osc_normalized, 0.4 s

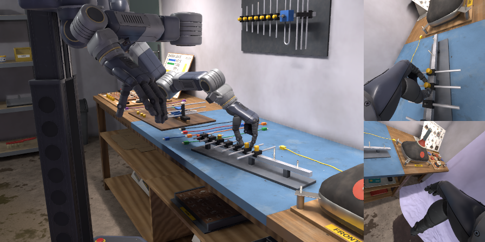R 291 -461 263, 0 0 -100, 94 -34 0, 96, tips 15 -12 123, 21 106 124, 4 106 125, -13 107 122, -28 104 102. L 566 -106 79, 5 0 -100, -95 32 -4, 8, tips 16 -30 124, 15 -62 126, 6 -45 62, -10 -43 56, -22 -41 51. Base. Camera 464 -1270 452, -9 97 -24, 100 9 -4

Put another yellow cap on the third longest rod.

[0.000, 0.000, 0.000, 0.000, 0.000, 0.000, -1.00, 0.000, 0.000, 0.000, 0.000, 0.000, 0.000, 0.000, 0.000, 0.000, 0.000, 0.000, 0.000, 0.000, 0.000, 0.000, 0.000, 0.000, 0.000, 0.000, 0.000, 0.000, 0.71, 0.000, 0.010, 0.000, 0.000, -0.013, -0.001, 0.001, 0.015, 0.053, 0.001, 0.017, 0.036, 0.002, 0.011, 0.031, 0.000, 0.000, 0.000]
